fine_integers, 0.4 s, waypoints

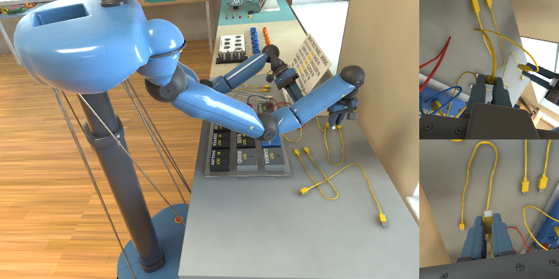R 678 -277 145, 12 26 -96, -97 26 -5, 15. L 655 -92 167, 20 -67 -72, 11 -71 70, 15. Base. Camera -96 -950 807, 29 75 -60, 90 -42 -9
67800,-27695,14536,-17629,22750,1951,1471,65485,-9165,16707,23646,2282,1845,1470,0,0,0

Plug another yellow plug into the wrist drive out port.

69539,-22312,16063,-16860,20165,5271,0,64735,-6772,16566,24064,-4568,3272,3,6,-1,-6
